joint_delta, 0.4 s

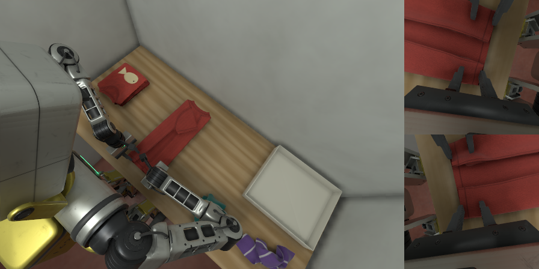R joints 48 44 -94 140 -136 72 6, 201 -56 804, -1 34 -94, 100 0 -1, 35. L joints 79 40 -125 141 -139 54 25, 202 69 805, 0 -34 -94, -100 0 0, 35. Torso joints 404. Base. Camera 210 -258 1653, 31 17 -94, 64 -77 8

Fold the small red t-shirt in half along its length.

R494501496490494491494500 L491497498485495493495500
